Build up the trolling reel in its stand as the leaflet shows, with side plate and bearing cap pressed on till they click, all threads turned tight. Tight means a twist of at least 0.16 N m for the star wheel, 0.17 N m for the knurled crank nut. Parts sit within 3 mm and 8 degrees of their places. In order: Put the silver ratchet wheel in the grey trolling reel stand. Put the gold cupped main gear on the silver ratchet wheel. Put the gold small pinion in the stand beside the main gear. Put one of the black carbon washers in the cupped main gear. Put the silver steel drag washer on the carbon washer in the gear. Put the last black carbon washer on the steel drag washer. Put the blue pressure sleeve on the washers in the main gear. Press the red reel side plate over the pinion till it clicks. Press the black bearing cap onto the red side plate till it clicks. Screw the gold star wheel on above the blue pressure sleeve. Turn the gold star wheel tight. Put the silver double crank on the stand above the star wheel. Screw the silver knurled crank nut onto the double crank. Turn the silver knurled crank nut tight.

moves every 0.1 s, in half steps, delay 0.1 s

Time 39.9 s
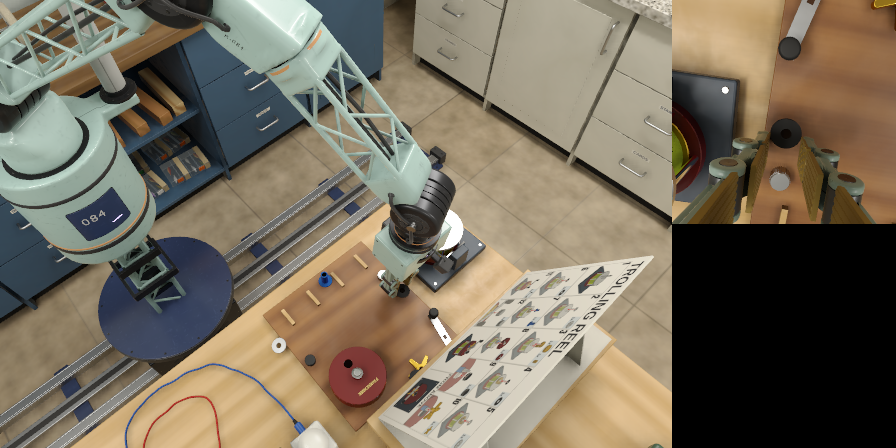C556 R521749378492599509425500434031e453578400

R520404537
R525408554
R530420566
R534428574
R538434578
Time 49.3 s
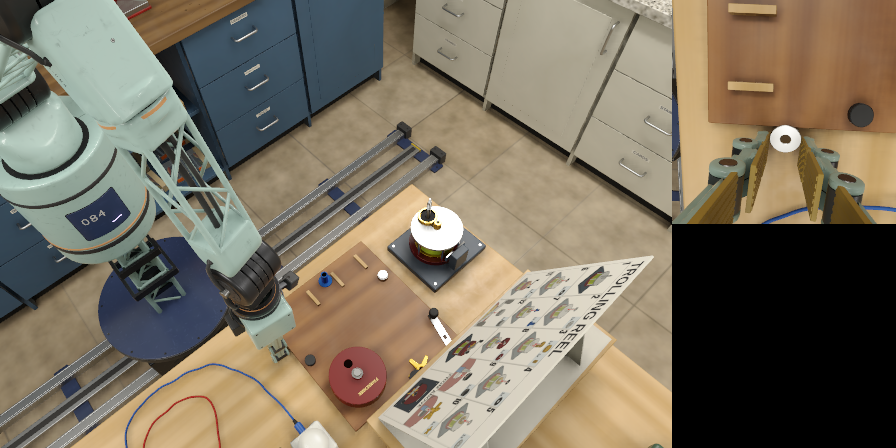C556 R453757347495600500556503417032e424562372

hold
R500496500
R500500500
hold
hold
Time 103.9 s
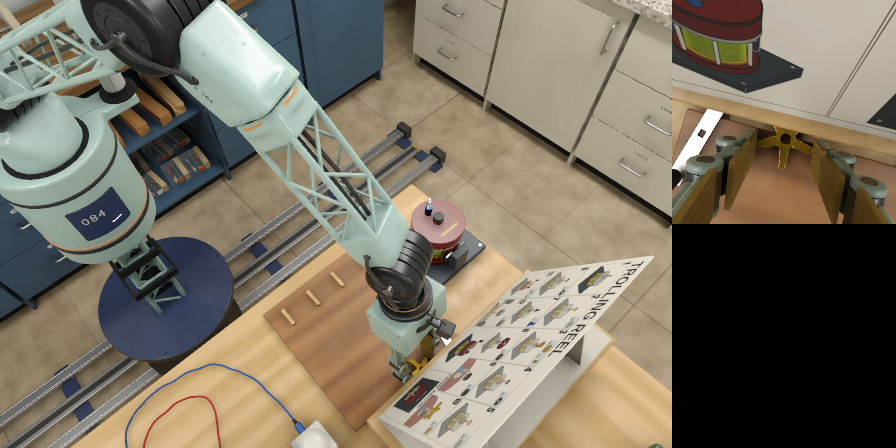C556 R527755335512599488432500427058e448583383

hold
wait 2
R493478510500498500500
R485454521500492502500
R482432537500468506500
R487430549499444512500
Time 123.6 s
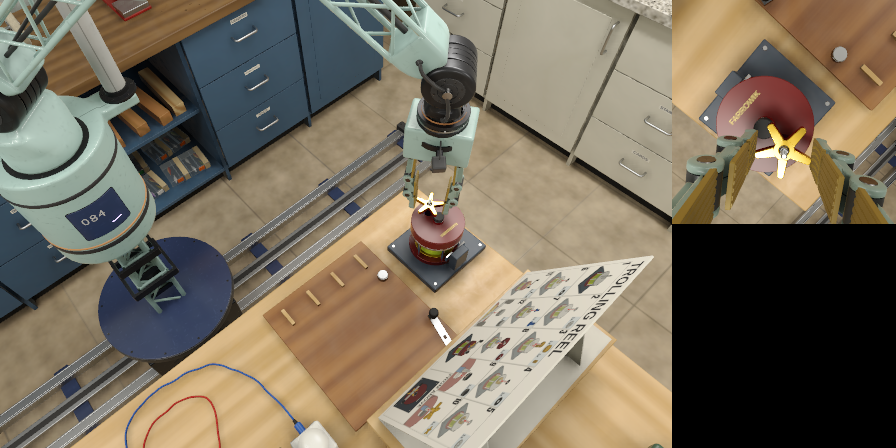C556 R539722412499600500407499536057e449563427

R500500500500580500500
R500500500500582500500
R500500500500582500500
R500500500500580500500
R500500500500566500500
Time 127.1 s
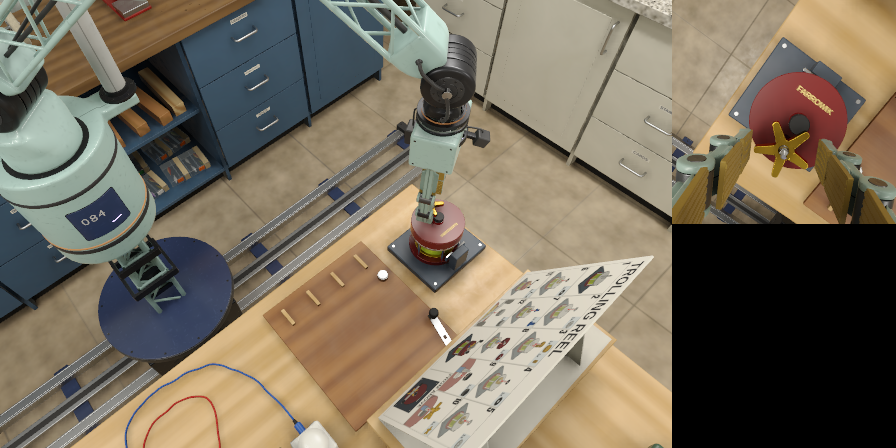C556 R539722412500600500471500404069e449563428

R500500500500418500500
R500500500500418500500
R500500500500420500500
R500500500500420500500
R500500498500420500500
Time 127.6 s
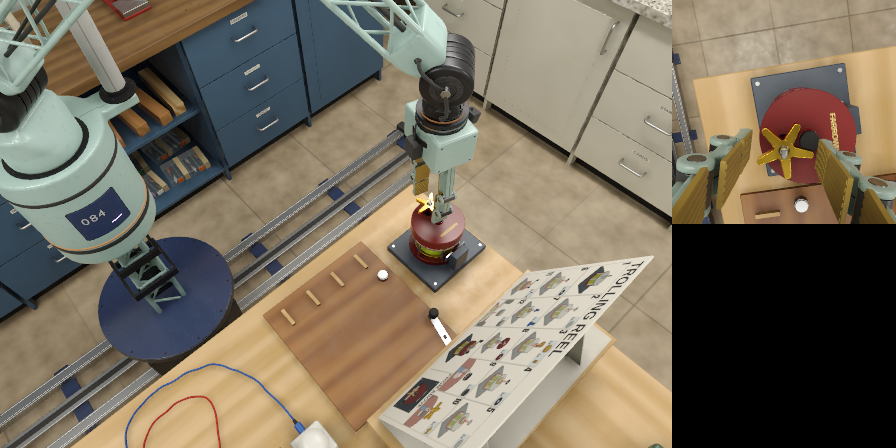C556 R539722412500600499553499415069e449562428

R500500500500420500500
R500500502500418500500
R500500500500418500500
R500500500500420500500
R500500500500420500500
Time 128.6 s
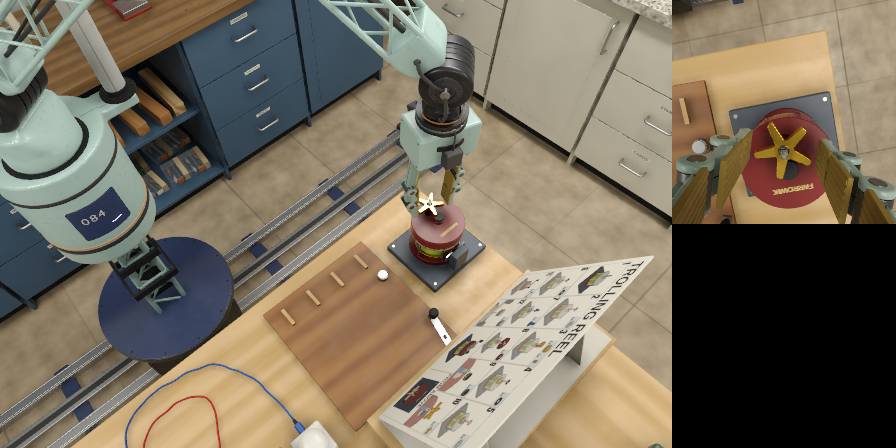C556 R539722412500600500590500544069e449562428

R500500500500426500500
R500500500500442500500
R500500500500462500471
R500500500500482500500
hold
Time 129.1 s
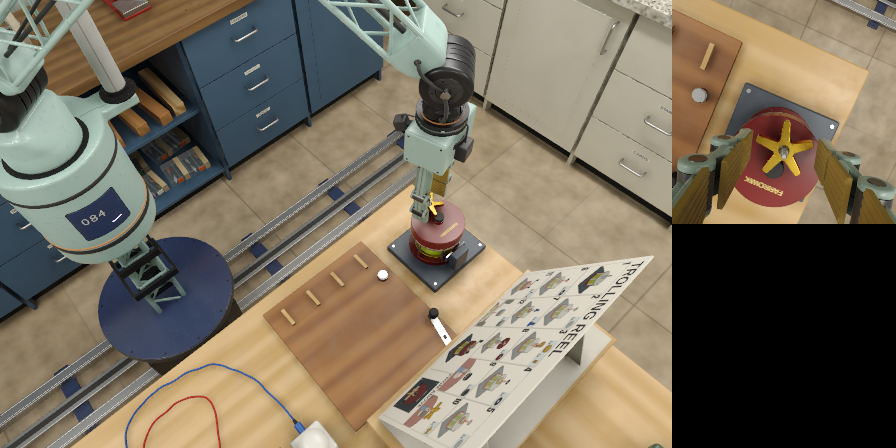C556 R539722412500600500555500584062e449562427

hold
hold
hold
R500500500500512500500
R500500500500538500500
R500500500500562500500
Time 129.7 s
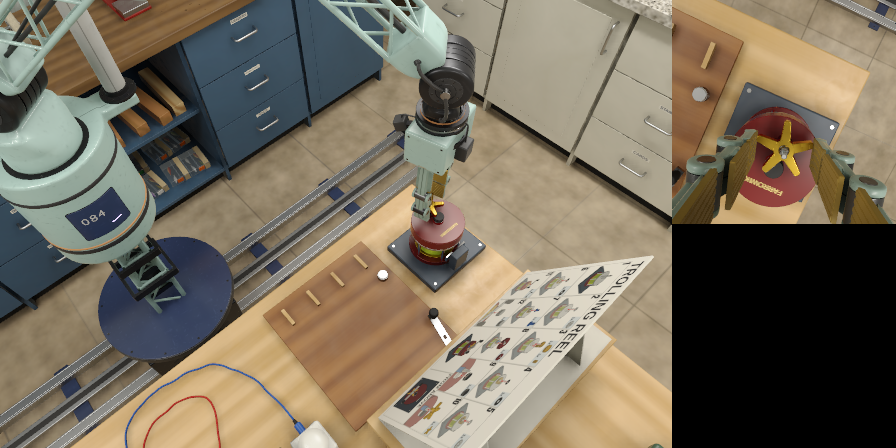C556 R539722412500600500557500582057e449562428

R500502500500574500500
R500502500500580500500
R500500500500582500500
R500500500500582500500
R500500500500580500500
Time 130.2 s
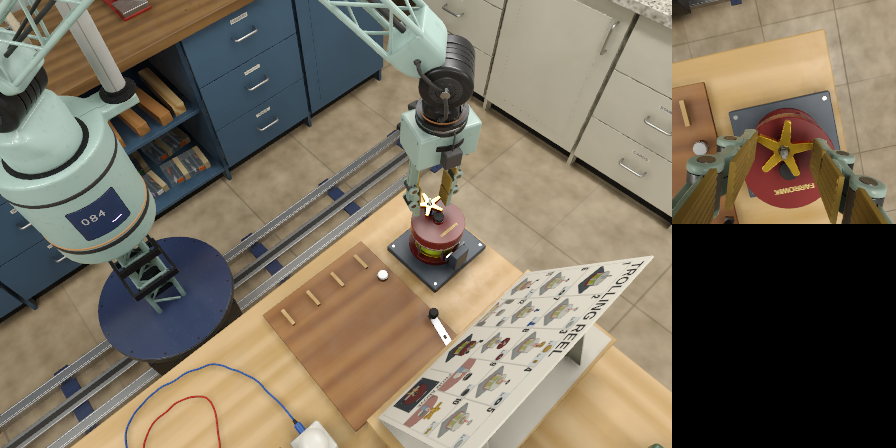C556 R539722412500600500596500527057e449562428

R500500500500580500500
R500500500500580500500
R500502500500580500500
R500502500500582500500
R500502500500582500500
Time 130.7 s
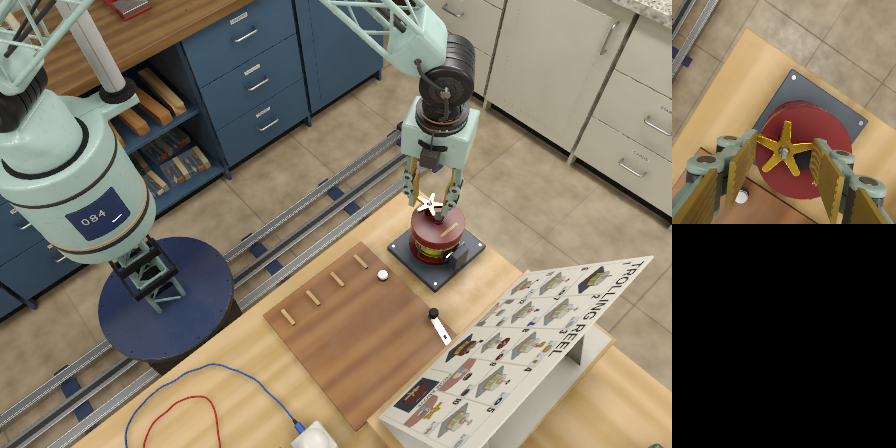C556 R539722412500600500588500453057e449562428

R500500500500580500500
R500500500500580500500
R500500500500580500500
R500500500500582500500
R500502500500582500500
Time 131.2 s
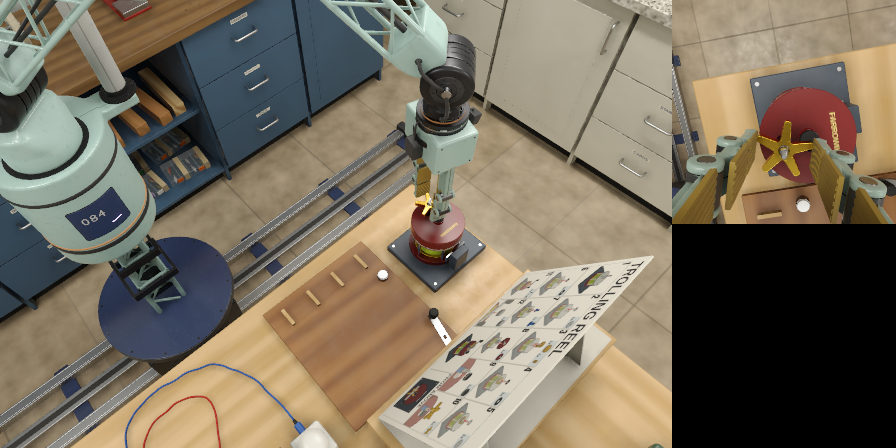C556 R539722412500600500523500403057e449563428

R500502500500580500500
R500502500500580500500
R500502500500582500500
R500502500500582500500
R500500500500580500500
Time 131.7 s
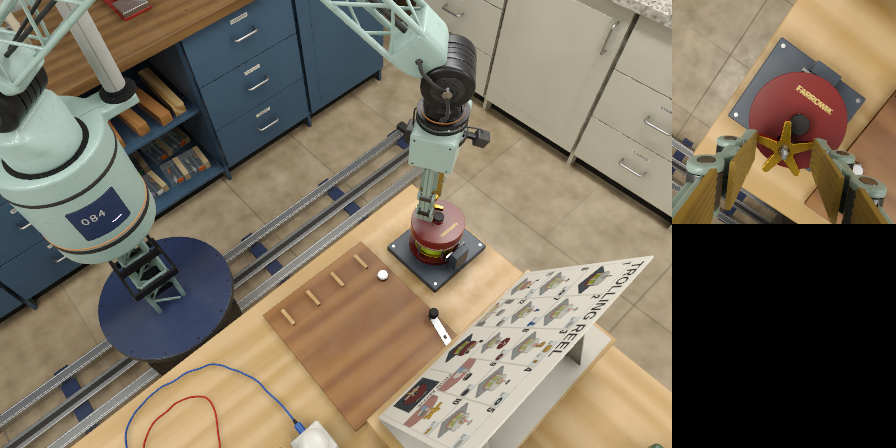C556 R539722412499600500455500411057e450563428

R500500500500582500500
R500502500500582500500
R500502500500580500500
R500502500500582500500
R500500500500582500500
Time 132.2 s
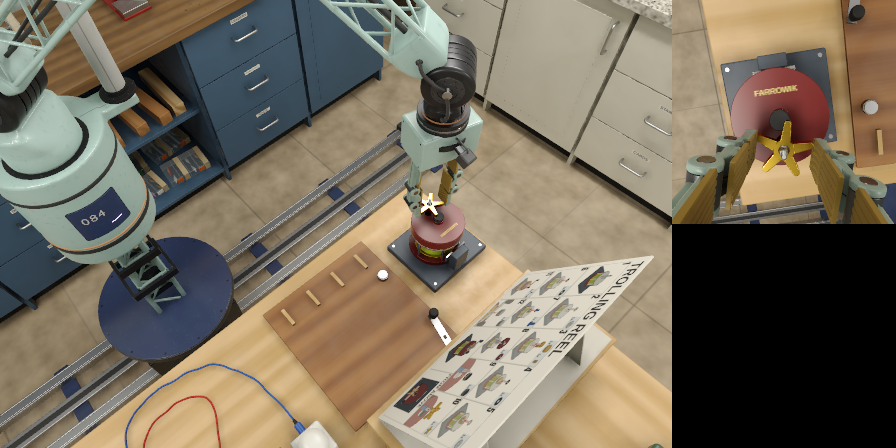C556 R539722412499600500406499467057e450563428

R500500500500580500500
R500500500500580500500
R500500500500580500500
R500500500500582500500
R500502500500582500500
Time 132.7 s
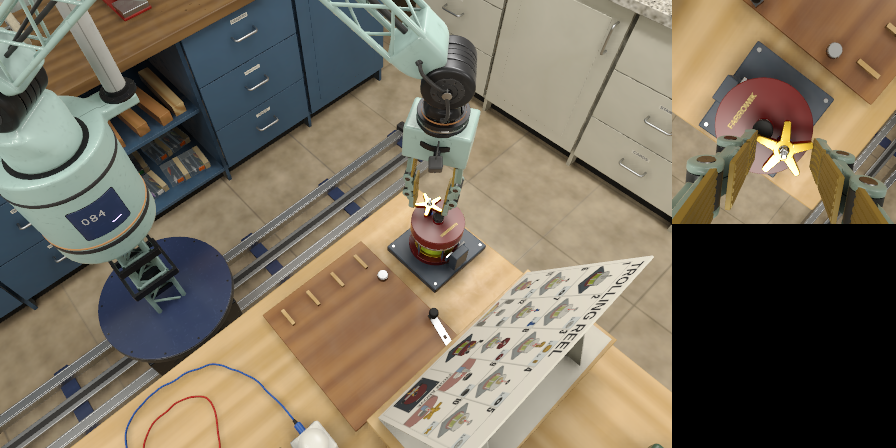C556 R539722412499600500409499542057e450563428

R500502500500580500500
R500502500500580500500
R500500500500582500500
R500500500500574500500
R500500500500558500500
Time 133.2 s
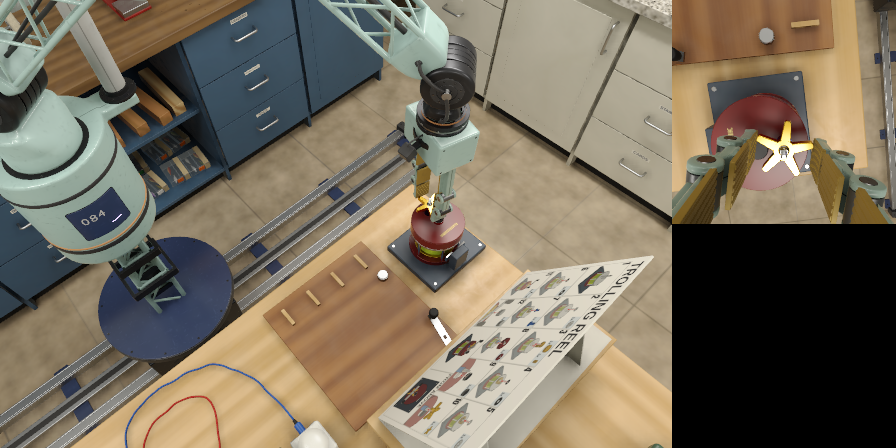C556 R539722412500600500465499594057e449563427

R500500500500538500500
R500500500500518500500
hold
hold
R500500500500500500511
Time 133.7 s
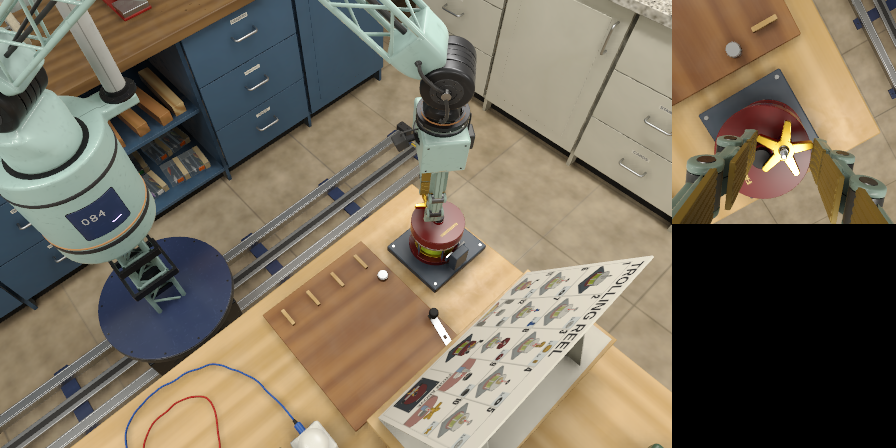C556 R539722412500600500495500600057e449563427

hold
hold
hold
R500500500500498500500
R500500500500476500500
R500500500500450500500
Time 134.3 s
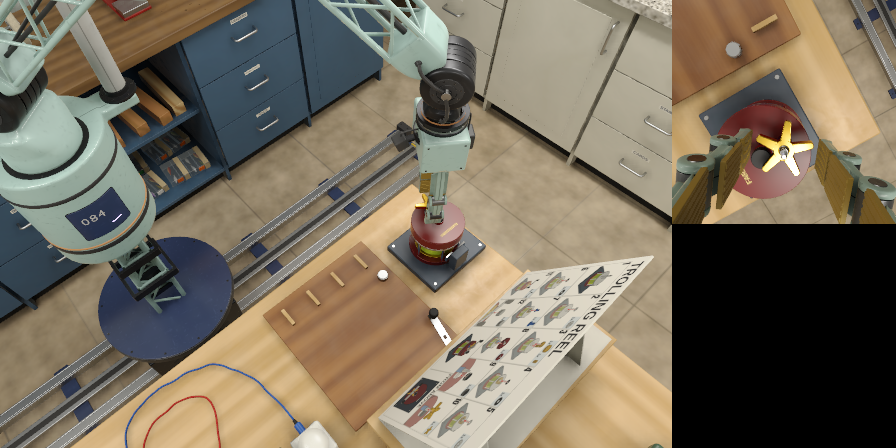C556 R539722412500600500495499600069e449563427

R500502500500432500500
R500502500500422500500
R500500500500420500500
R500498500500420500500
R500500500500422500500
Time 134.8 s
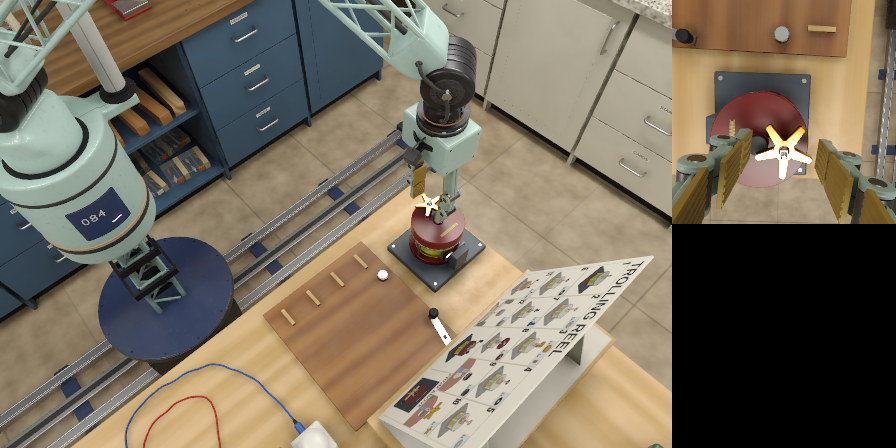C556 R539723412500600500432500573069e450563427

R500500500500420500500
R500500500500420500500
R500500500500420500500
R500500500500422500500
R500500500500422500500
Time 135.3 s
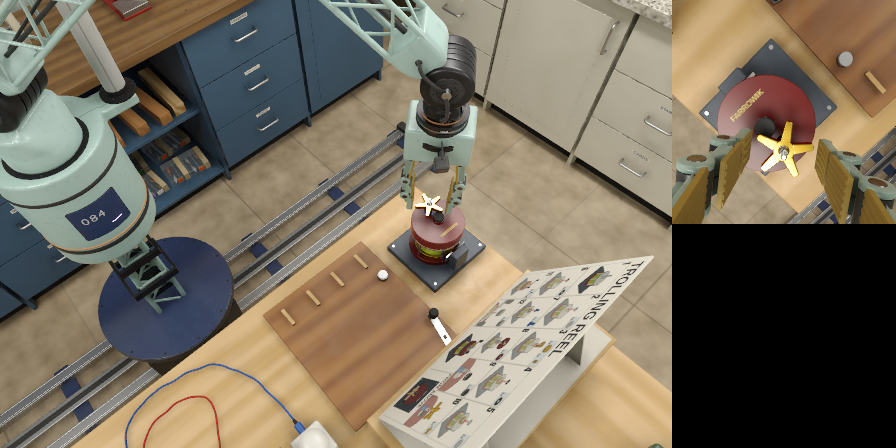C556 R539723412500600500401500514069e450563428

R500500500500420500500
R500500500500420500500
R500500500500422500500
R500500500500422500500
R500500500500434500500
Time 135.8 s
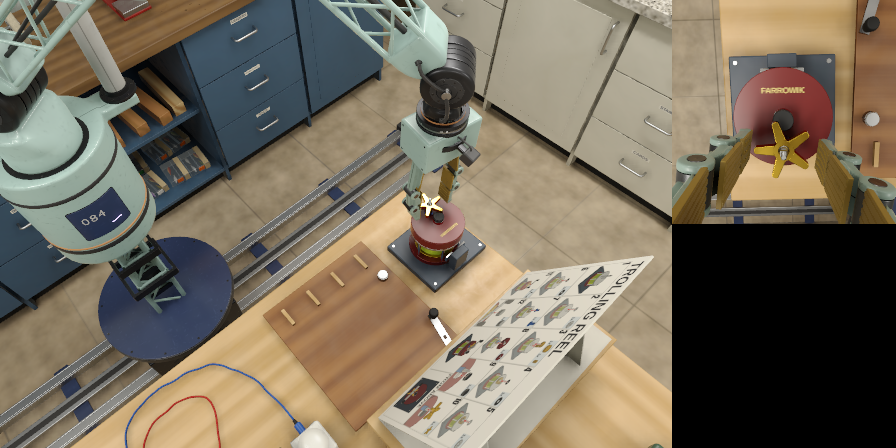C556 R539723412500600500418500442069e449563428

R500500500500454500471
R500500500500476500500
R500500500500492500500
hold
R500500500500502500500
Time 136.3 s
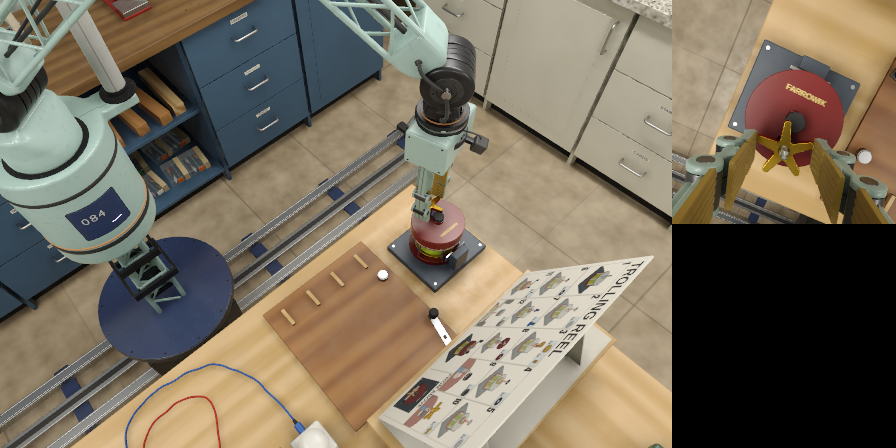C556 R539722412500600500446500416058e449563428

R500500500500524500500
R500500500500554500500
R500500500500572500500
R500500500500578500500
R500502500500582500500
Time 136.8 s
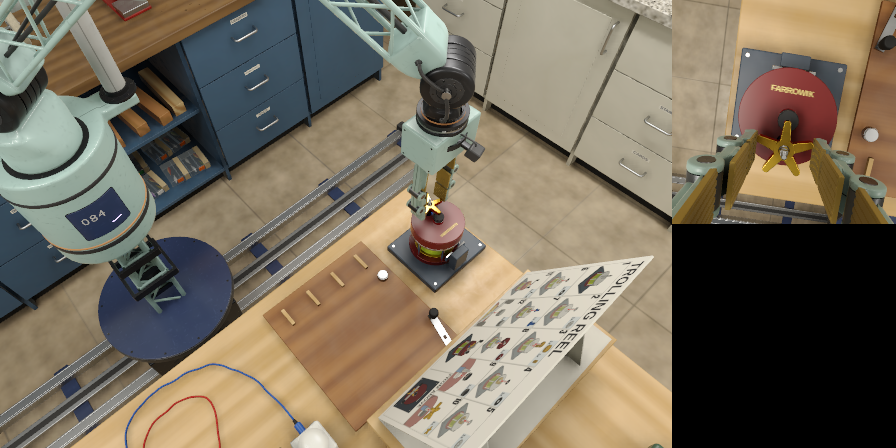C556 R539722412500600500421500439057e449563428

R500502500500582500500
R500500500500582500500
R500500500500582500500
R500500500500582500500
R500500500500582500500
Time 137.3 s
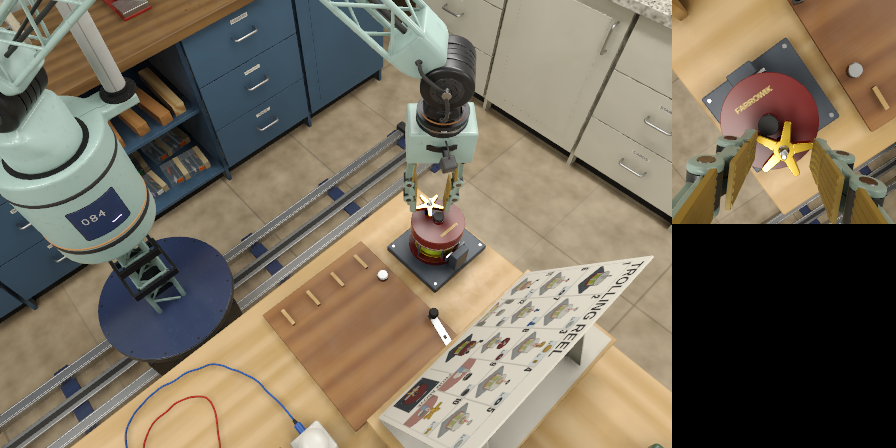C556 R539723412500600500402500520057e450563428

R500500500502568500500
R500500500502552500500
R500500500500538500500
R500502500500530502500
R500500500500526500500
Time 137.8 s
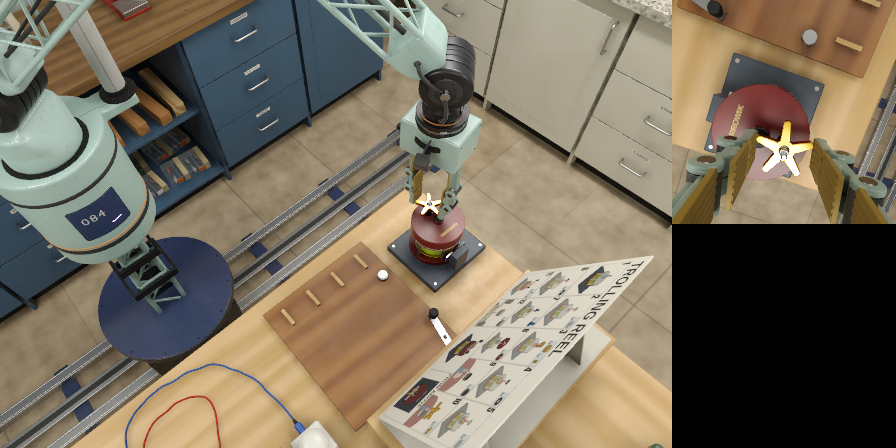C556 R539723412500600500423500564057e449563427

R500500500500524500500
R498500500500518500500
hold
hold
R500500502500502500510
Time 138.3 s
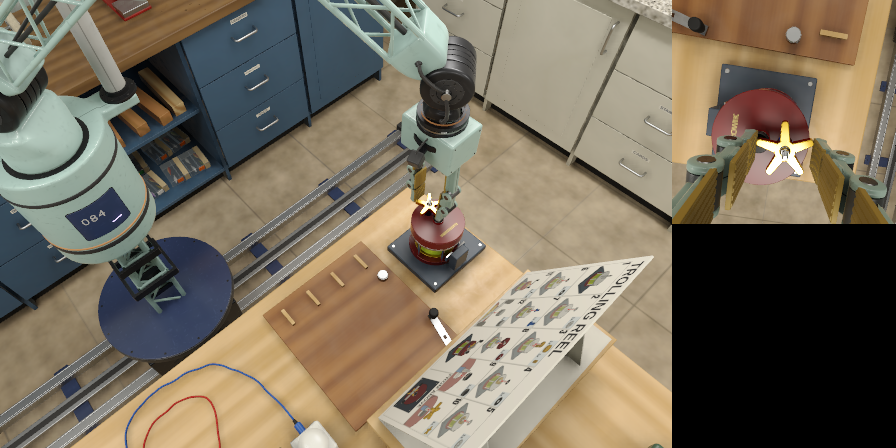C556 R539723411500600500434500575057e449563427

hold
hold
hold
hold
hold
R500480500
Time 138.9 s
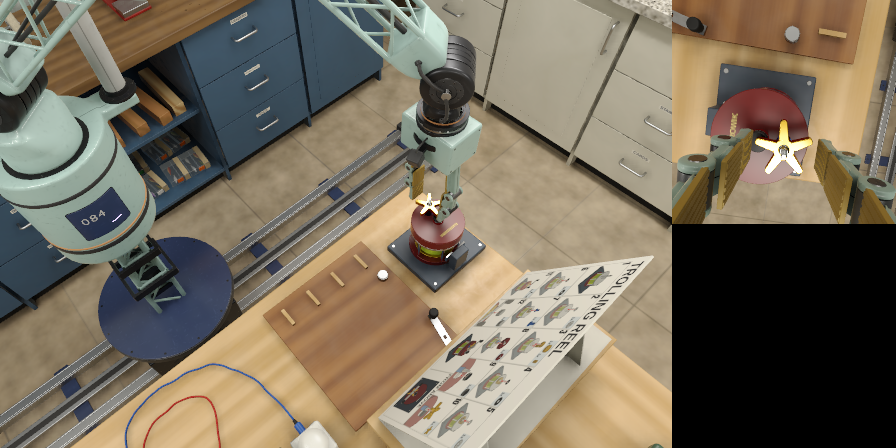C556 R539723412500600500435500576068e449563428

R498462498
R499456488500496500500
R502468472500490500500
R504482438500472502500
R503492408500452502460
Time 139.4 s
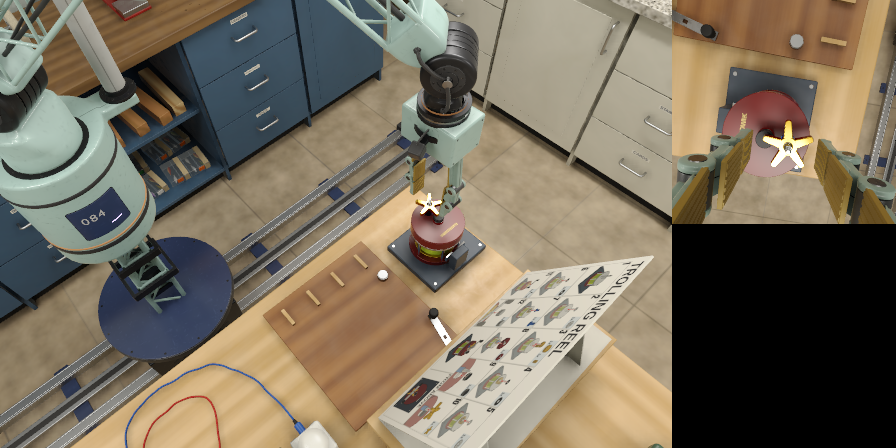C556 R539715409500600500432500573068e446559427

R506504394502438500460
R504510396502432500460
R504512400500430500470
R506518402498430498500
R504522402496432498500
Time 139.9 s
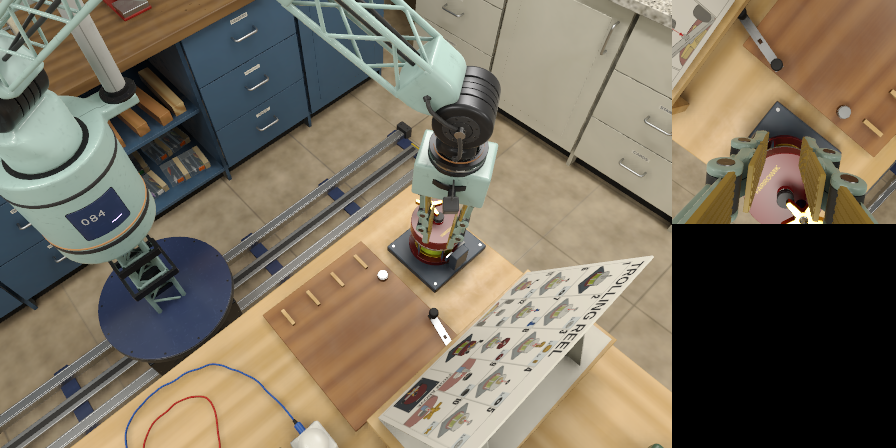C556 R540715383499600502403498526027e448565411

R502526402496432498500
R506534404496438498500
R505542414498448498500
R504552436498464500500
R500560462496480500500
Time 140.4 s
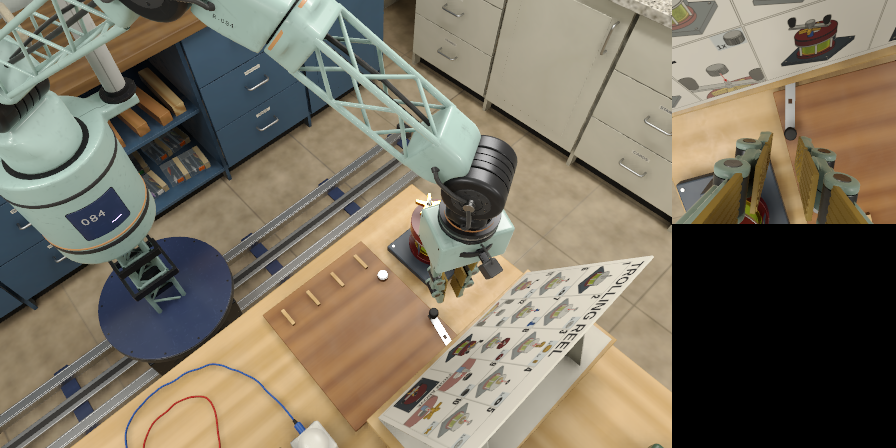C556 R542723358499600502406500467026e450577396

R501572484
R502582496
R502576502
R500558504
R498536504
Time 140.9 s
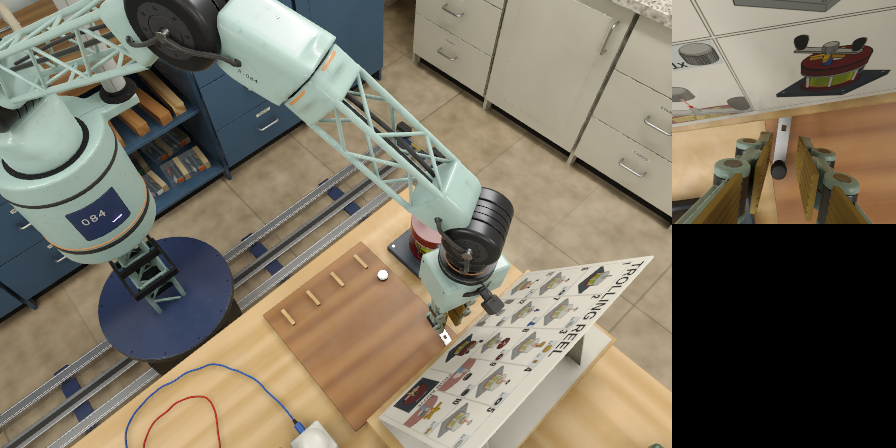C556 R543742352498600501409499459026e456589391

R500522502
R500512500
R500506500
hold
hold
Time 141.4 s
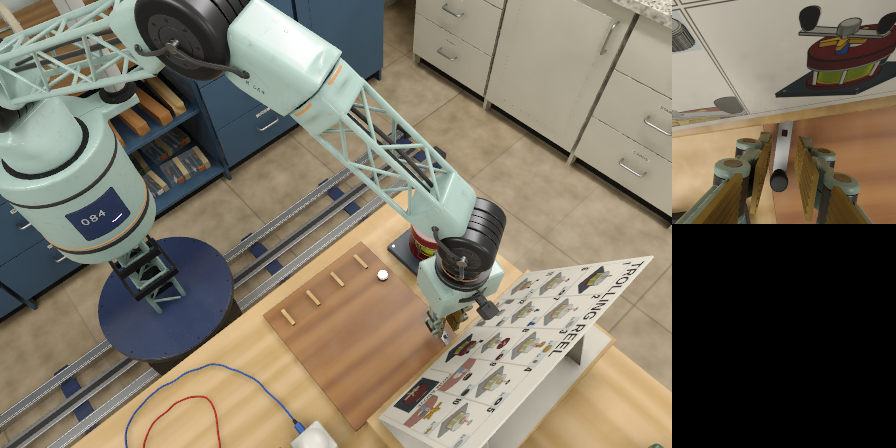C556 R542748352499600500409499459026e457592391

hold
hold
R500512500500498498500
R500526500
R500532500
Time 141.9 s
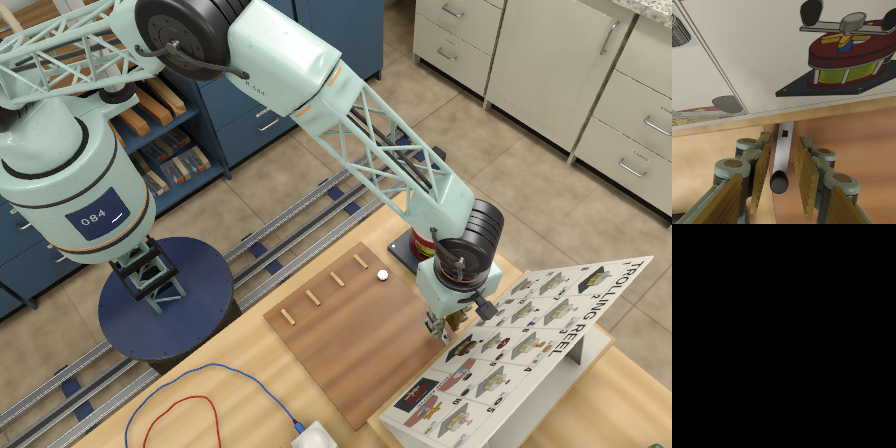C556 R542751352500600500409500458026e458593390

R500528500
R500518500
R500512500
R500506500
hold
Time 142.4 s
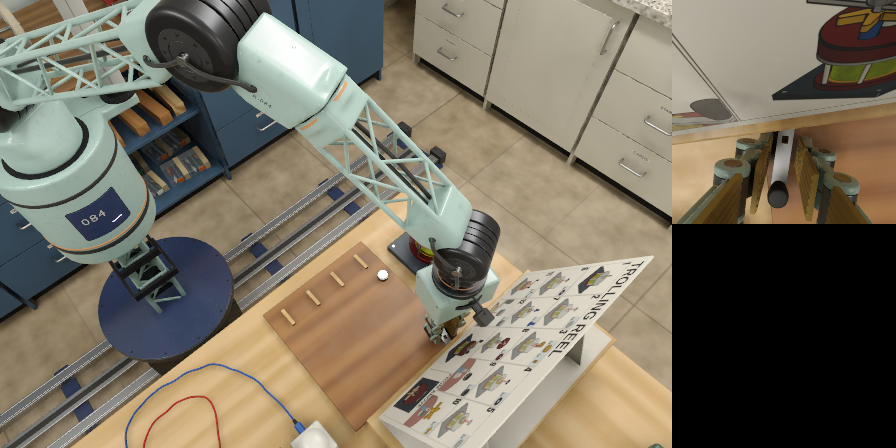C556 R542756352500600500409500458026e459596390

hold
R500500500500500500481
hold
hold
hold
hold
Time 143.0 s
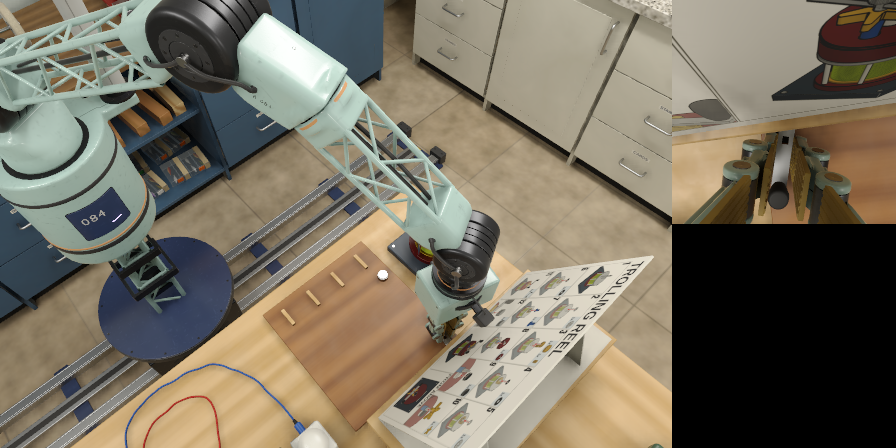C556 R542756352500600500409500458015e459596390

hold
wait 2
R487490517
R472480534
R457466554500508500500
R448458565502516502500
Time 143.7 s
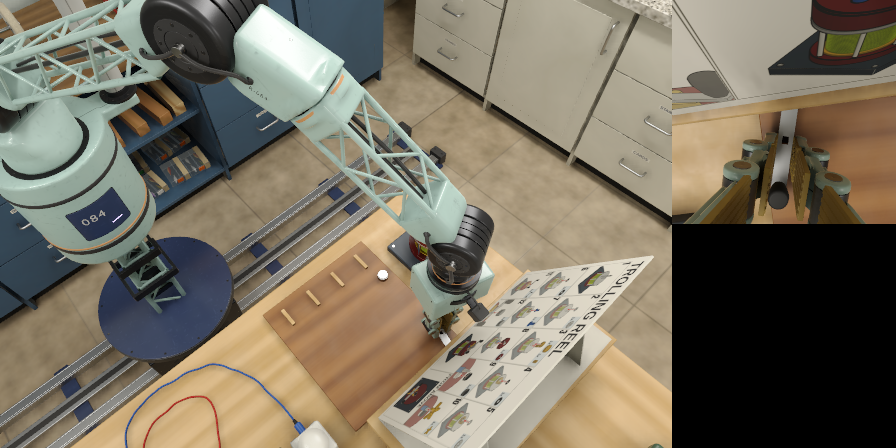C556 R539754356501600500409500458015e457592392

R444452573502528502500
R447446577502538504500
R455442578504544504500
R465436578504548504500
R477430577504552504500
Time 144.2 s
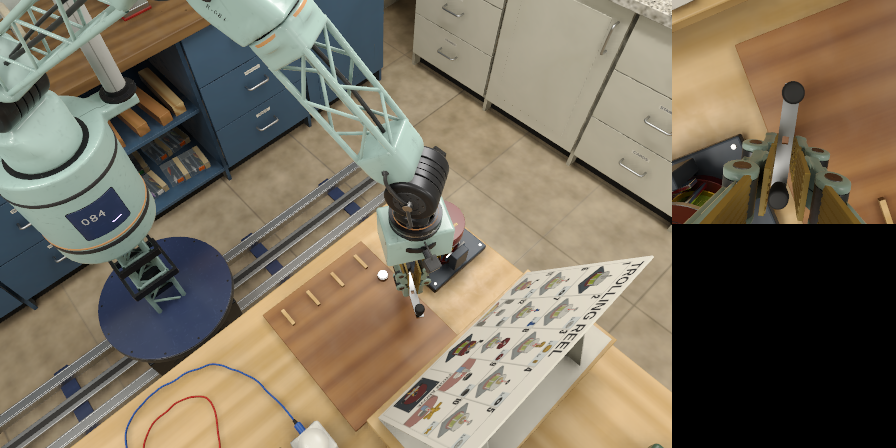C556 R526741375503600499401502485015e448570404

R492426576504556504500
R506424572504556504500
R516422569504556504500
R528422566504554504500
R538424562504552502500
